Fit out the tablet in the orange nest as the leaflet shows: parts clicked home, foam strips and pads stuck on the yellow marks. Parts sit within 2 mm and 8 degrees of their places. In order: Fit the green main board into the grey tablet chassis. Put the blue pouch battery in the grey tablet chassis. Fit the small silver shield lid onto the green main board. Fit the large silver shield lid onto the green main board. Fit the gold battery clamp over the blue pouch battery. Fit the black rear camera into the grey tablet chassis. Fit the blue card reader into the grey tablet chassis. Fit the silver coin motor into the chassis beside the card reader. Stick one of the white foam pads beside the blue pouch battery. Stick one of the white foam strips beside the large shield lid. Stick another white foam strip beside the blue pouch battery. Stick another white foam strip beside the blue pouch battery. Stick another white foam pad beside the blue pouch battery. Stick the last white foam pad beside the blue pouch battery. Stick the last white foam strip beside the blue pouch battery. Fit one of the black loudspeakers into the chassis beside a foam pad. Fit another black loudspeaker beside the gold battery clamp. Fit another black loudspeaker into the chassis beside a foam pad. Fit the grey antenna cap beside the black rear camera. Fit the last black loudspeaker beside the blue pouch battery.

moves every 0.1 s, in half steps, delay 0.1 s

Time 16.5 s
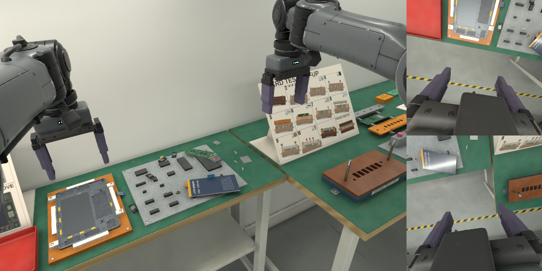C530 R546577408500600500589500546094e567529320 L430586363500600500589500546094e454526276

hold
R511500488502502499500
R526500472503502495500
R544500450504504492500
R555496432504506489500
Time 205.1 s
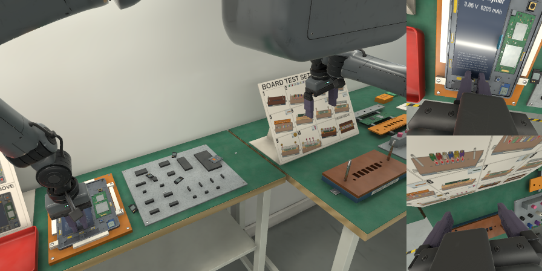C530 R598610469518598510589480542094e630566384 L406646380495599511589500546015e411516327

hold
hold
hold
hold
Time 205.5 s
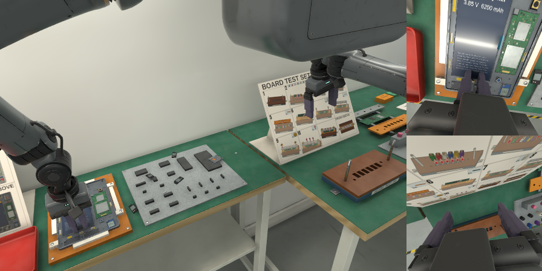C530 R598610469518598510589480542094e630566384 L406647380495599509589500546015e411517328

hold
L500500500500500500485
hold
hold
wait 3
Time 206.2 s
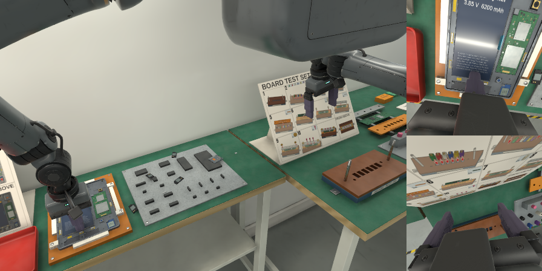C530 R598610469518598510589480542094e630566384 L406647380495599509589500546000e411517328

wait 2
L497504500
L497506500
L500506500
hold
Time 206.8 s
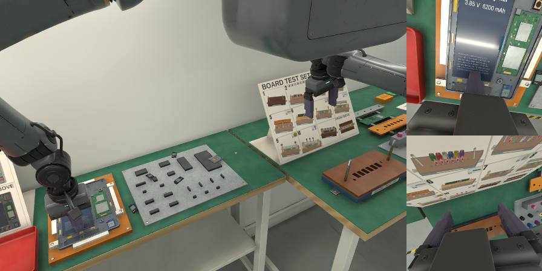C530 R598610469518598510589480542094e630566384 L406648380495599509589500546000e411518328

hold
hold
hold
L501494502
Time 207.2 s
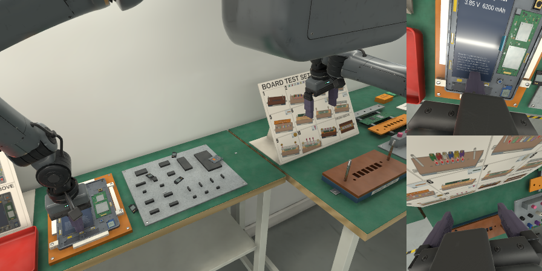C530 R598610469518598510589480542094e630566384 L406648380495599509589500546000e411518328

L502486499500500500521
L500480500
L499480498
L498488501
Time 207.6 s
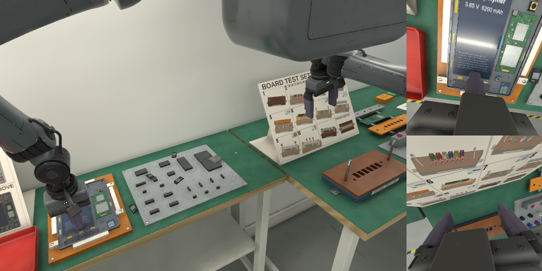C530 R598610469518598510589480542094e630566384 L406644380495599509589500546000e411516328

hold
L500500500
hold
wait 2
L521496519500500500497
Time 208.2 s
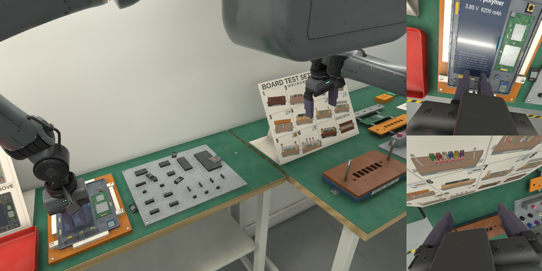C530 R598610469518598510589480542094e630566384 L406643380495599509589500546021e411515327

L548492538e497512518
L573494559499498498500
L588496573
L596498576496500498500
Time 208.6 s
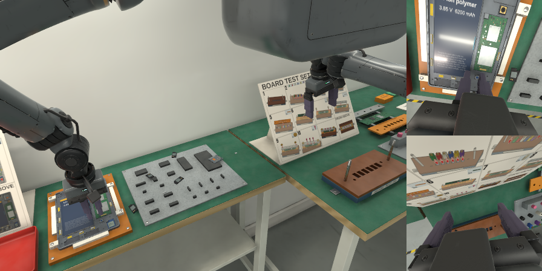C530 R598610469518598510589480542094e630566384 L420642392496600509589500546018e411520332

L597500578
L594500578497500500500
L594500575496500498500
L596500576e526562577
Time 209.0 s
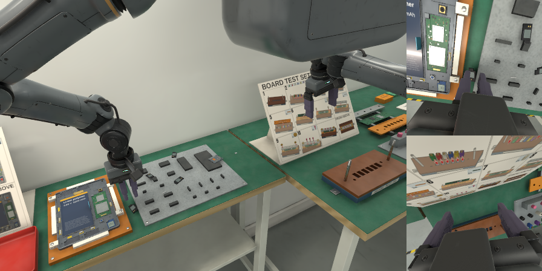C530 R598610469518598510589479542094e630566384 L439642406497600506589500546018e413531342

L596500576e533558585
L596500576497498500500e541558589
L596500576496498498500e549556592
L594500578e556548594
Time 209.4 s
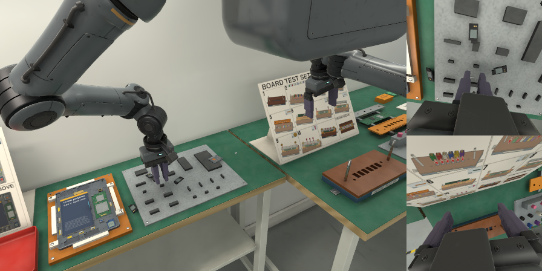C530 R598610469518598510589479542094e630566384 L460642423497600505588500547018e420544360

L594500578499500498500e562540595
L596500576496500498500
L594500575
L596498576499500498500
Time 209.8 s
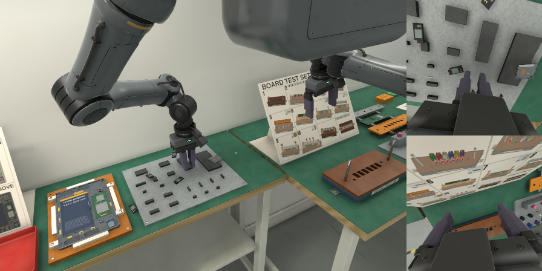C530 R598610469518598510589479542094e630565384 L481642440499600502588500547018e434554381

L594500575499500498500
L594502575497498500500
L596502576
L596508576499500498500
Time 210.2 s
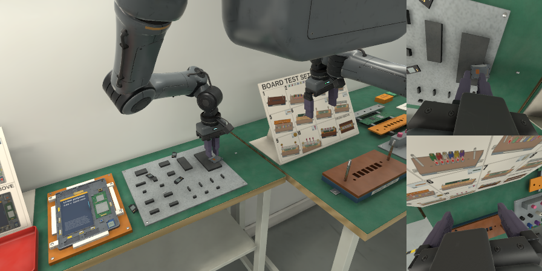C530 R598610469518598510589479542094e630565384 L505642459499600500588500548018e459556404

L589514571e597476572
L571514556
L548510541
L521508519
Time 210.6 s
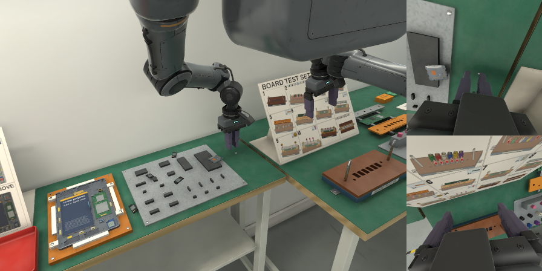C530 R598610470518598510589479542094e630566384 L520645471500600500588500548018e474552415

hold
hold
hold
L501514502
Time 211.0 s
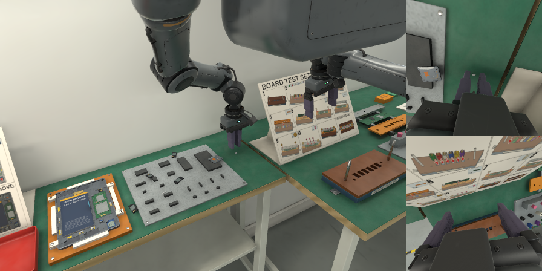C530 R598610469518598510589480542094e630566384 L521646473500600500588500548018e478551417

L500528500
L500528497
L500522500
L500516503
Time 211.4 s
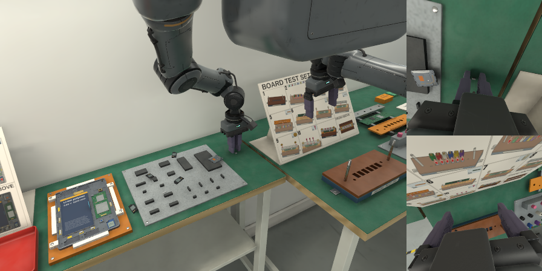C530 R598610469518598510589480542094e630566384 L521651473500600500588500548018e480552416

L500514500
L500508500
hold
hold
L499500498
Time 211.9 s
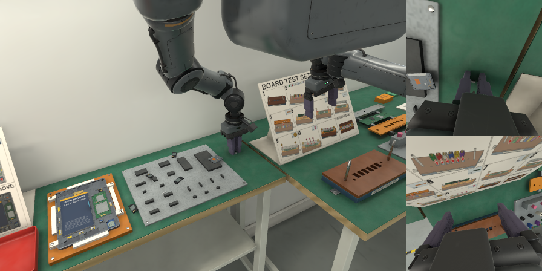C530 R598610469518598510589480542094e630566384 L521653473500600500588500548018e482552417

L499496498
hold
L500500500
L500502500
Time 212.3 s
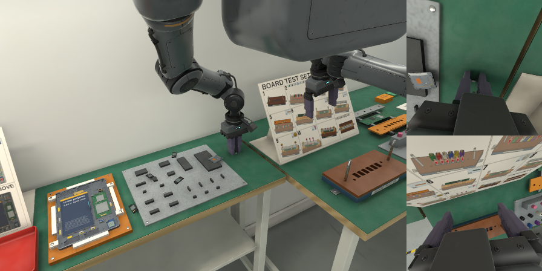C530 R598610469518598510589480542094e630566384 L521652473500600500588500548018e481552416

hold
hold
L500500500500500500490
hold
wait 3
